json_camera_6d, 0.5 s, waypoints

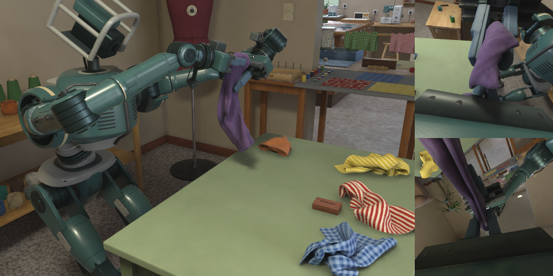R 90 -223 1145, 74 -6 67, -62 -44 65, 16. L 80 -150 1173, -62 73 -29, -65 -27 71, 4. Base. Camera 1362, -2 -94 -35
{"right": {"position": [0.090, -0.223, 1.145], "rotation": [-0.254, 0.898, 0.360, -0.618, -0.437, 0.654], "gripper": 0.016}, "left": {"position": [0.080, -0.150, 1.173], "rotation": [-0.444, -0.628, -0.639, -0.648, -0.267, 0.713], "gripper": 0.004}, "base": [0.000, 0.000, 0.000]}

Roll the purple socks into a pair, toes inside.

{"right": {"position": [0.089, -0.228, 1.147], "rotation": [-0.251, 0.899, 0.359, -0.616, -0.434, 0.658], "gripper": 0.000}, "left": {"position": [0.080, -0.150, 1.173], "rotation": [-0.444, -0.628, -0.639, -0.648, -0.267, 0.713], "gripper": 0.000}, "base": [0.000, 0.000, 0.000]}
